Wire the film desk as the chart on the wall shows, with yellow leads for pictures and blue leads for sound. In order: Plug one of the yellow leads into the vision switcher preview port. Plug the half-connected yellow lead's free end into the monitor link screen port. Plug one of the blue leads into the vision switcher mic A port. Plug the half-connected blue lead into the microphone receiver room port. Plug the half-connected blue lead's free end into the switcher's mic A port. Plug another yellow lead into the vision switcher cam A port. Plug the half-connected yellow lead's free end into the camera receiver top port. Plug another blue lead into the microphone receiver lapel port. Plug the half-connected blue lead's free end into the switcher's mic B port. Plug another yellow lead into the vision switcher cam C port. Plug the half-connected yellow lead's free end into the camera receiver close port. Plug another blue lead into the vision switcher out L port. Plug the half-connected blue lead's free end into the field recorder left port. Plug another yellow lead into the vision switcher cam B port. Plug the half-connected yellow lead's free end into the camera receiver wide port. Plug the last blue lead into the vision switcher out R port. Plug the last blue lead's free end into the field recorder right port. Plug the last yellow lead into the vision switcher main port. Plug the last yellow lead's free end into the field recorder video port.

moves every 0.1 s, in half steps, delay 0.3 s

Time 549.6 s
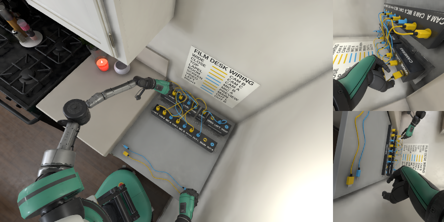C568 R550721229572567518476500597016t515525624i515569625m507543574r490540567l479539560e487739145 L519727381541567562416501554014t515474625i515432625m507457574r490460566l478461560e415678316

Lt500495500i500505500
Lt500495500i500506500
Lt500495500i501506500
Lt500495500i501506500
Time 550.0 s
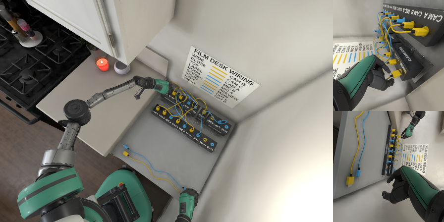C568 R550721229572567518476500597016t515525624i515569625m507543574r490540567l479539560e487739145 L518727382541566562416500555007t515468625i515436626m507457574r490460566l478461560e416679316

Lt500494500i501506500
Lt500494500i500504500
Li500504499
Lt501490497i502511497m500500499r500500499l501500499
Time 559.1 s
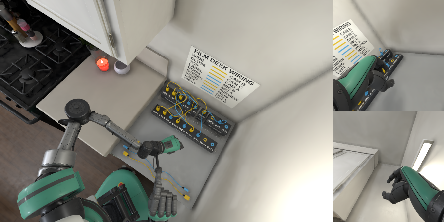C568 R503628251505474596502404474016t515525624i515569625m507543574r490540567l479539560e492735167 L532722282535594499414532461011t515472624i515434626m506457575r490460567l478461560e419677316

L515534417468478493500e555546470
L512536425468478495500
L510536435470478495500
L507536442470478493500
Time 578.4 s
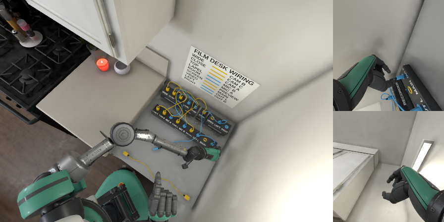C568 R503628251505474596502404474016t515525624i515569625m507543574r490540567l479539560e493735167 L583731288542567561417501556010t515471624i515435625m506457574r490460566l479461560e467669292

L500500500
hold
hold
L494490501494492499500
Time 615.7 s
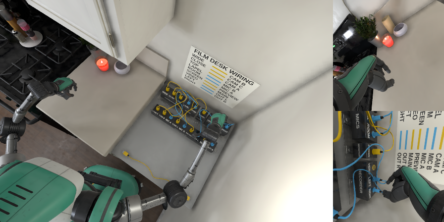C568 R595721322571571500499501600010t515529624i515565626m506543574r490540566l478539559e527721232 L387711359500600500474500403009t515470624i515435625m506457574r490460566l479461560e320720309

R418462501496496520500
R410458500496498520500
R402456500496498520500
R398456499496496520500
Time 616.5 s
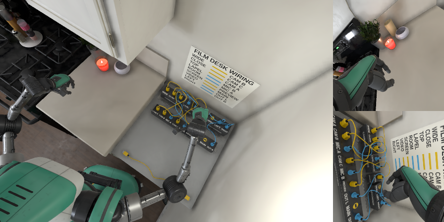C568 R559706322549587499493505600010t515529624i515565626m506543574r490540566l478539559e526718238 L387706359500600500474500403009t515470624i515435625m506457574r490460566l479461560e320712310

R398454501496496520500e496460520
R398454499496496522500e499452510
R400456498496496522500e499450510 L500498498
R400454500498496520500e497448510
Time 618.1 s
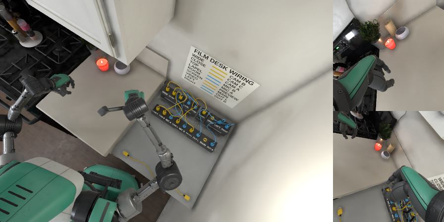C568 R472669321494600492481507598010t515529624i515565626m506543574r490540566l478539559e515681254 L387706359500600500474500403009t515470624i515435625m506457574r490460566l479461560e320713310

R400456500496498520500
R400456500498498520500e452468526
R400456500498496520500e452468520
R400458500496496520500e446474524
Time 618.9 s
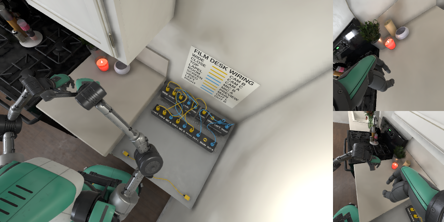C568 R428651321468594486474506596010t515529624i515565626m506543574r490540566l478539559e494669267 L387706359500600500474500403009t515470624i515435625m506457574r490460566l479461560e320713310

R406460500498498520500
R414464501498498520500
R420468499496498520500
R430472500496498520500 L500500500
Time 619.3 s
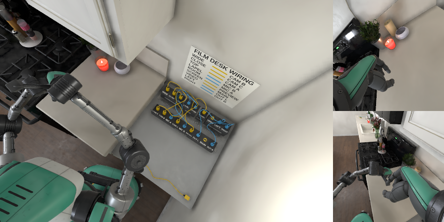C568 R406642321455587483471504596010t515529624i515565626m506543574r490540566l478539559e481663271 L387706359500600500474500403009t515470624i515435625m506457574r490460566l479461560e320713310

R438474501498498520500
R446476501499498516500
R454480500499498514500e474486496
R462484499499498510500e481482490
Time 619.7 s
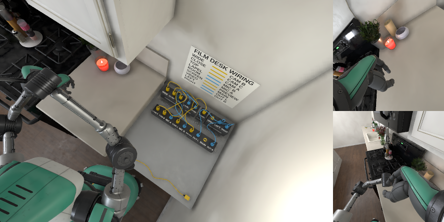C568 R389635321443580480469502595010t515529624i515565626m506543574r490540566l478539559e469660273 L387706359500600500474500403009t515470624i515435625m506457574r490460566l479461560e320713310

R470486499e481480486
R478490498e483480487
R484492499e487486489
R492496499
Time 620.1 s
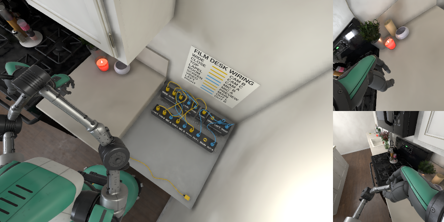C568 R380631321437575478467500594010t515529624i515565626m506543574r490540566l478539559e463658272 L387706359500600500474500403009t515470624i515435625m506457574r490460566l479461560e320713310

hold
hold
hold
hold
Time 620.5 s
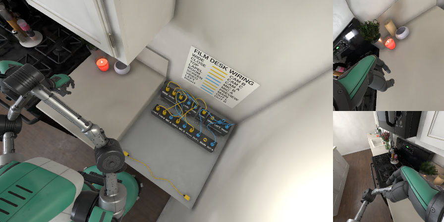C568 R377629321437575478467500595010t515529624i515565626m506543574r490540566l478539559e460655269 L387706359500600500474500403009t515470624i515435625m506457574r490460566l479461560e320713310

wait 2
R500498500e493510509
Re489516513
Re489518513
hold
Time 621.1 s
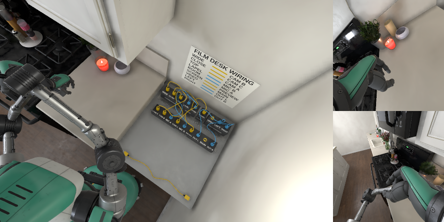C568 R377629321437575478467500595010t515529624i515565626m506543574r490540566l478539559e460655269 L387706359500600500474500403009t515470624i515435625m506457574r490460566l479461560e320713310

hold
hold
hold
B500498495
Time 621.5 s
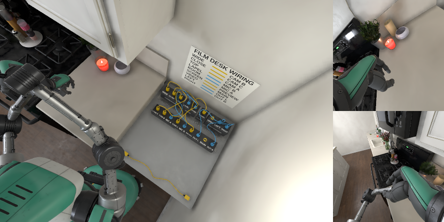C568 R377629321437574478467500595010t515529624i515565626m506543574r490540566l478539559e458658272 L387706359500600500474500403009t515470624i515435625m506457574r490460566l479461560e320713310

B501495486
B501491474
B501486462
B501482451
B501479442
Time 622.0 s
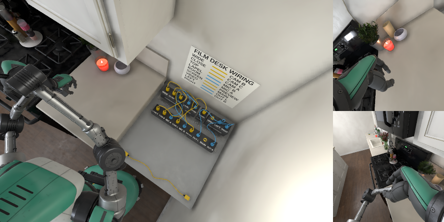C568 R379629321437575479469500595010t515529624i515565626m506543574r490540566l478539559e460658271 L390706359501600500473500404009t515470624i515435625m506457574r490460566l479461560e323713311

B501476434
B502474428
B502472423
B501471420
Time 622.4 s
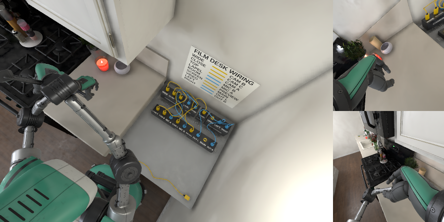C568 R406629321434575490485500599010t515529624i515565626m506543574r490540566l478539559e474658260 L422706357500600500458500409009t515470624i515435625m506457574r490460566l479461560e344713319

B501471420
B501472422
R496498498500500500500 B501473425
B501475430
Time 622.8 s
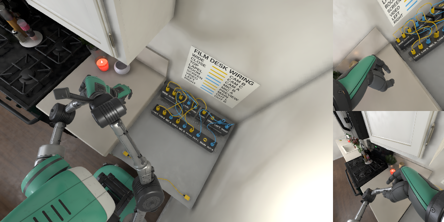C568 R442630314433574505507500600010t515529624i515565626m506543574r490540566l478539559e495658239 L467707345500600499438499421009t515470624i515435625m506457574r490460566l479461560e381713326

B502477437
B502480446
B501484455
B501488466
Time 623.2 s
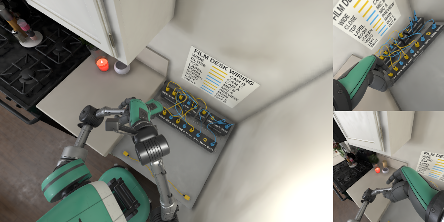C568 R474629299436574519529500596010t515529624i515565626m506543574r490540566l478539559e510658215 L505706324500600500423500436009t515470624i515435625m506457574r490460566l479461560e418713324

B501492478
B500497491
hold
hold
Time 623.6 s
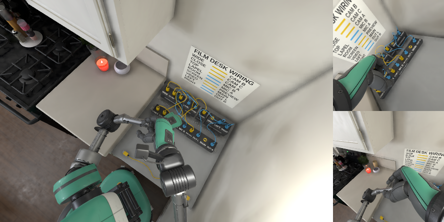C568 R491629288439574527540500592010t515529624i515565626m506543574r490540566l478539559e517658198 L524706308500600500416500446009t515470624i515435625m506457574r490460566l479461560e440713318

hold
hold
hold
hold
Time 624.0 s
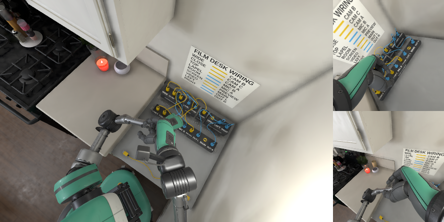C568 R491629288439575527541500591010t515529624i515565626m506543574r490540566l478539559e517658196 L524706308500600500415500447009t515470624i515435625m506457574r490460566l479461560e443713318

hold
hold
Le485482507
Le471460514
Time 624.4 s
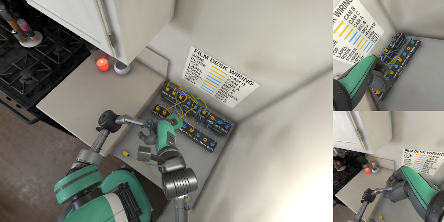C568 R492629287439574527541500591010t515529624i515565626m506543574r490540566l478539559e517658196 L525706308500600500415500447009t515470624i515435625m506457574r490460566l479461560e443713318

Le465450513
Le467448509
Le467450507
Le467456505
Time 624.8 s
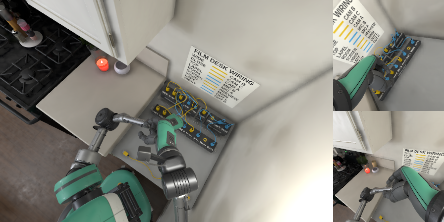C568 R492629287439574527541500591010t515529624i515565626m506543574r490540566l478539559e517658196 L525706308500600500415500447009t515470624i515435625m506457574r490460566l479461560e440709319

Le472454502
L500498500e472454500
Le474456498
L498498500e482464496
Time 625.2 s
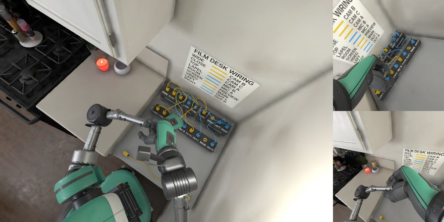C568 R491629287439574527541500591010t515529624i515565626m506543574r490540566l478539559e517658196 L525706308500600500415500447009t515470624i515435625m506457574r490460566l479461560e433698321

Le486480499
L500500500
hold
hold
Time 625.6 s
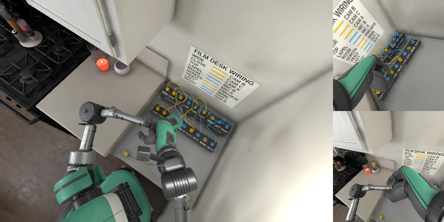C568 R491629287439574527541500591010t515529624i515565626m506543574r490540566l478539559e517658196 L525706308500600500415500447009t515470624i515435625m506457574r490460566l479461560e428689320

hold
L502502482494496496500t500501500
L505508460491492491500i500499500
L512514435487490487500
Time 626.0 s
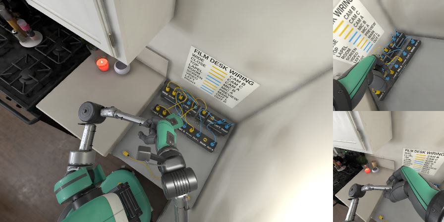C568 R492629287439574527541500591010t515529624i515565626m506543574r490540566l478539559e517658196 L525706308500600500415500447009t515470624i515435625m506457574r490460566l479461560e428688320

L515516415485488485500t500501500
L516520403483486485500
L519524397483486485500t500501500i500499500e535498493
L519526395483488485500e539498491
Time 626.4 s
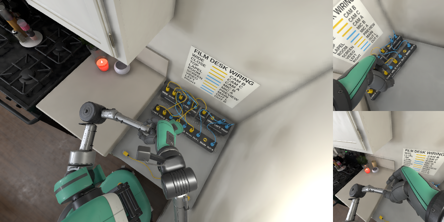C568 R491629287439574527541500591010t515529624i515565626m506543574r490540566l478539559e517658196 L527709298507599493418502442011t515471624i516435625m506457574r490460566l479461560e428689320

L519526395483488485500t500501500e545496488
L517530395483486485500
L517534395483486485500t500501500i499499500
L519540399483486483500
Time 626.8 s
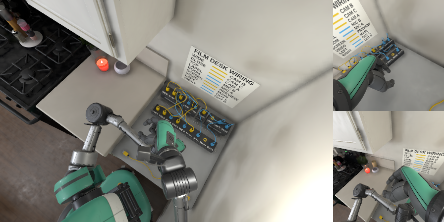C568 R491629287439574527541500591010t515529624i515565626m506543574r490540566l478539559e517658196 L532714276520596482425504434012t515472624i516434625m506456574r490460566l479461560e435690319

L518544401483488483500t500501500i499498500
L516550403483488485500i500499500e569518468
L514556409483488485500t500501500i500499500e567522464
L511560423483486483500e559530465
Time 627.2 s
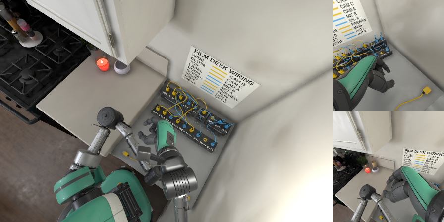C568 R492629287439574527541500591010t515529624i515565626m506543574r490540566l478539559e517658196 L536721254534591474432504427013t515473624i515433625m506456574r490460566l479461560e448691315

L509560439481486482500e547538470
L506556454483488485500
L503548468485488487500
L502536480491492491500
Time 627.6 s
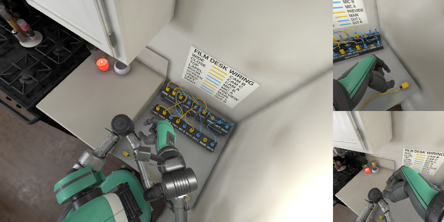C568 R492629287439574527541500591010t515529624i515565626m506543574r490540566l478539559e517658196 L540733236547582467440503420015t515474624i515432625m506456574r490460566l479461560e462696308

L501524490494496496500
L500512496
hold
L498500500
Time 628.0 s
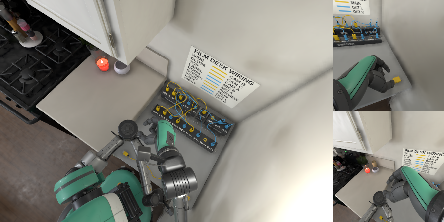C568 R491629287439574527541500591010t515529624i515565626m506543574r490540566l478539559e517658196 L541742229555575464445500416015t515474624i515432625m506456574r490460566l479461560e468704304

hold
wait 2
L506506495500500498500
L513512489
L515520487
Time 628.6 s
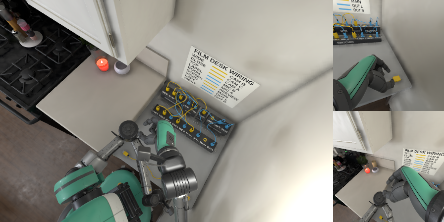C568 R491629287439574527541500591010t515529624i515565626m506543574r490540566l478539559e517658196 L541743229556574463446500416015t515474624i515432625m506456574r490460566l479461560e468705303

L515524489e513506487
L511526491e511506487
L509526493e509508491
L504520494
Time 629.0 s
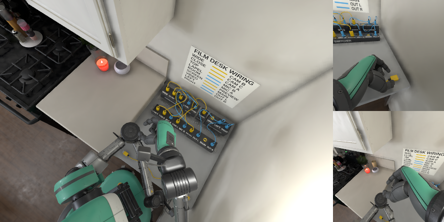C568 R492629287439574527541500591010t515529624i515565626m506543574r490540566l478539559e517658196 L543746227556574464446500416015t515474624i515432625m506456574r490460566l479461560e470707302

L502514498
hold
L500504500
Lt499498500i500502500
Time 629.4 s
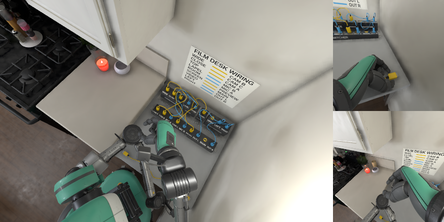C568 R492629287439574527541500591010t515529624i515565626m506543574r490540566l478539559e517658196 L545751226556574464446500416015t515474624i515432625m506456574r490460566l479461560e472708300

Lt499496500i500504500
hold
Lt499496500i500504500
Lt499496500i500504500
Lt499496500i500505500
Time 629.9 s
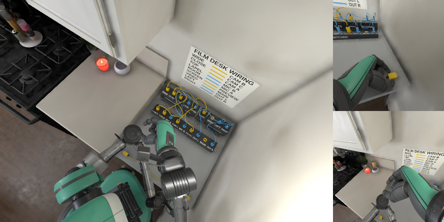C568 R491629287439574527541500591010t515529624i515565626m506543574r490540566l478539559e517658196 L546751226557574463446500416012t516472624i515434625m506457574r490460566l479461560e472709300

Lt499496500i500505500
Lt499494498i500507498l500500499
Lt501482494i503518493m500500497r500500497l500500498
Lt502471488i505528487l501500497
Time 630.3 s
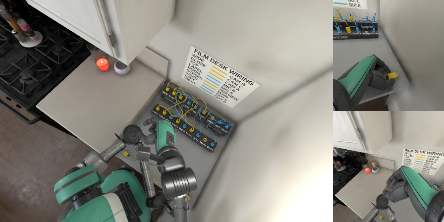C568 R491629287439574527541500591010t515529624i515565626m506543574r490540566l478539559e517658196 L546751226557574464446500416008t516470625i516437626m506457574r490460566l479461560e472709300

L498502498t503469486i506529485m500500497r500500497
L500496500t502469486i505530485m500500497r500500497l501499498
L500488500m500500497r500500497l500500498
L500478500t502472489i505527488m500500497r500500497l500500498
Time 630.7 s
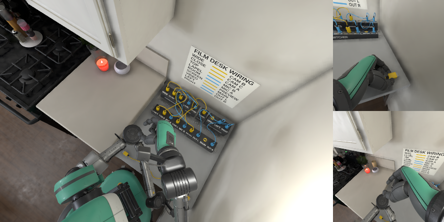C568 R491629287439574527541500591010t515529624i515565626m506543574r490540566l478539559e517658196 L546751226557574463446500416005t517468624i516439625m506456571r490460563l479461557e472709300

L498474500t501480493i503520492m500500497r500500497l500500498
L498478500t501486496i502514496m500500497l500499498
L500482500i502514495m500500497r500499497l500499498
L500488500m500500497l500499498
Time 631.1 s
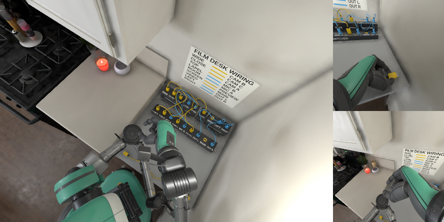C568 R492629287439574527541500591010t515529624i515565626m506543574r490540566l478539559e517658196 L546749226557574463446500416005t516468624i516439625m506456568r490460560l479460555e472708300

Ll500499498
Lm500499498r499499499
hold
L500498500502500500500
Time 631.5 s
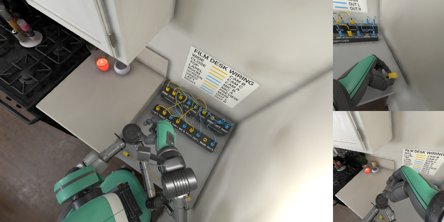C568 R491629287439574527541500591010t515529624i515565626m506543574r490540566l478539559e517658196 L545746226556574463446500416006t516468624i516439625m506456564r490459557l478459552e472707300

L504492504506504501500t502485495r500498499
L505482508514510501500
L509470517522516504500e491462507
L512464525528520504500e487452511
L517460536530522505500e479452516
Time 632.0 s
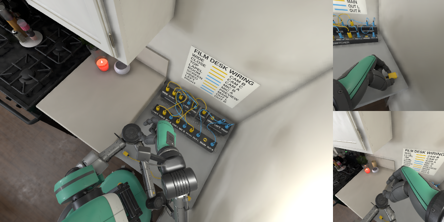C568 R492629287439574527541500591010t515529624i515565626m506543574r490540566l478539559e517658196 L546744227556575465444503417006t516468624i516439625m506455562r490458556l478458551e472706300

L520462544532522507500
L524462550532522505500
L524468552532522505500
L526472554532522505500
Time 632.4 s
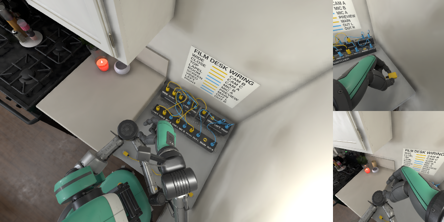C568 R491629287439574527541500591010t515529624i515565626m506543574r490540566l478539559e517658196 L549737233548583473432516428006t516468624i516439625m506455562r490457556l478458551e469697302

L526476554532522505500e473474516
L526478554532522505500e475472512
L526480554532522505500t502482494i502517494e477476510
L525484556532524505500t503479492i503520492e477480510
